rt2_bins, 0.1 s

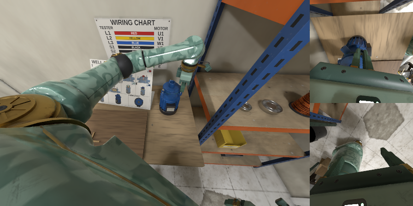R 258 -288 -13, 0 -1 -100, -12 -99 1, 110. L 548 172 212, 0 0 -100, -95 -30 0, 9. Base. Head 36 50. Camera 121 45 593, 52 38 -77, 59 -81 0

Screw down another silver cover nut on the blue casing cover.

0 128 128 128 128 128 128 0 127 128 128 128 128 88 255 128 128 128 128 128
